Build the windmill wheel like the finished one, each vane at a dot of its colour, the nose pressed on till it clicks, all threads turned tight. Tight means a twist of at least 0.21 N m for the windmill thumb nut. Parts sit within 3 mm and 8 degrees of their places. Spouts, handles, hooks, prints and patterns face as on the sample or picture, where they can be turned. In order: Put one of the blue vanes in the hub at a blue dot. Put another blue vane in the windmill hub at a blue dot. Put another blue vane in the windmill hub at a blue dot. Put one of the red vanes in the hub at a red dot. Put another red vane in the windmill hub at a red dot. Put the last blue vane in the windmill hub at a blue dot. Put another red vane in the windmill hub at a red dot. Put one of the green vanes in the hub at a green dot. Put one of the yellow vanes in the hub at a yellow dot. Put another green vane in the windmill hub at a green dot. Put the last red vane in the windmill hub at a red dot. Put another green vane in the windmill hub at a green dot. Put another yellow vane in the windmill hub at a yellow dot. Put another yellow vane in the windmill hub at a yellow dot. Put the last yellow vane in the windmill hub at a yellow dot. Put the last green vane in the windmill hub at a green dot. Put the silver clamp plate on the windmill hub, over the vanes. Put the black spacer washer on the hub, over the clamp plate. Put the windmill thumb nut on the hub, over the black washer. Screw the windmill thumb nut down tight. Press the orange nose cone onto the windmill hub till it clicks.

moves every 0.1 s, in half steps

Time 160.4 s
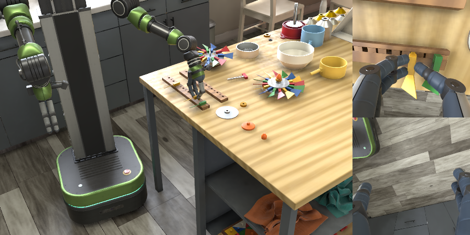C534 R381691537500600500536500407126t500425646i512574647m488574647e352604593 L509739645498600503555504416007t500513645i512489647m488489646e432651700

L508418512498516498500
L518422526500536498500
L528434537501556496500
L536456551501576494500
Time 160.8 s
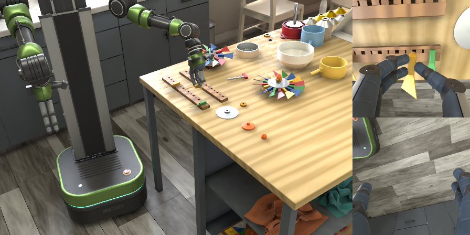C534 R381691537500600500536500407126t500425646i512574647m488574647e352604593 L512726648500600503539503408007t500513645i512489647m488489646e430651702

L542476558501588494500
L546488561501594492500
L546494563503596494500
L543498565503596494500
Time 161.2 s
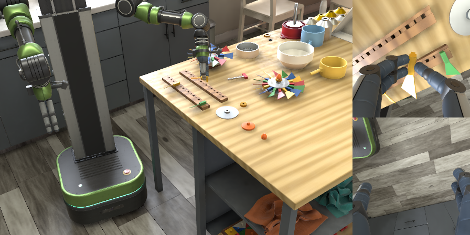C534 R381691537500600500536500407126t500425646i512574647m488574647e352604593 L520723659506600502486503401007t500513645i512489647m488489646e438650701

L541498564505596495500
L539498564505596495500
L537496564505596495500
L535496565507596495500
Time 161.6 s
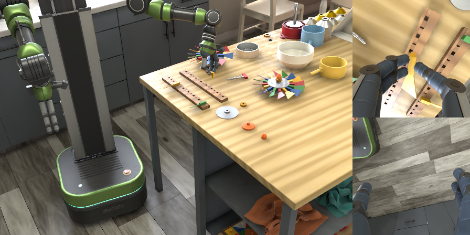C534 R381691537500600500536500407126t500425646i512574647m488574647e352604593 L527724670511599500434507425007t500513645i512489647m488489646e451646701

L533498565507596497500
L531498566507596497500
L529496566507596497500
L525496567509596497500
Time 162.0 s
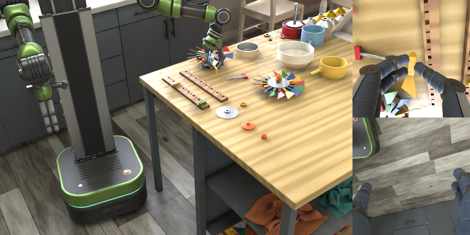C534 R381691537500600500536500407126t500425646i512574647m488574647e352604593 L533724681512599497404511474007t500513645i512489647m488489646e461642701

L523496567509596497500
L521498567508596499500
L519498566508596499500
L518498568508596499500
